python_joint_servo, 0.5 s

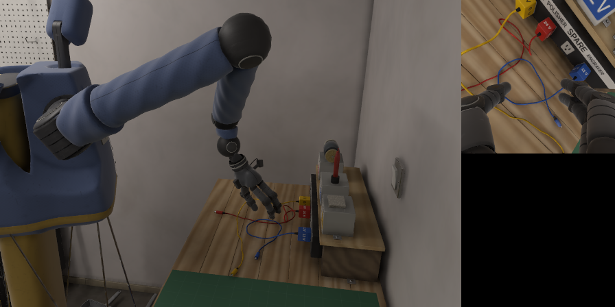R joints 123 28 -135 133 -59 -23 -107, 674 -183 103, 46 -9 -88, 33 -91 27, 94, tips 0 -64 177, 15 52 178, -15 52 178. Torso joints 692. Base. Camera 276 -1397 764, 21 92 -34, 98 -22 1
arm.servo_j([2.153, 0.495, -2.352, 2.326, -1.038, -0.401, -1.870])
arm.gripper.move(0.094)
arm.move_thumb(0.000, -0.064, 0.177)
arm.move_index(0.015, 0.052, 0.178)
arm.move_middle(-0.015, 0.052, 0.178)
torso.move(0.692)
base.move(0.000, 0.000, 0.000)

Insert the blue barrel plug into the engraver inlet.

arm.servo_j([2.186, 0.780, -2.384, 2.299, -1.013, -0.137, -2.647])
arm.gripper.move(0.053)
arm.move_thumb(0.000, -0.045, 0.172)
arm.move_index(0.015, 0.028, 0.160)
arm.move_middle(-0.015, 0.028, 0.160)
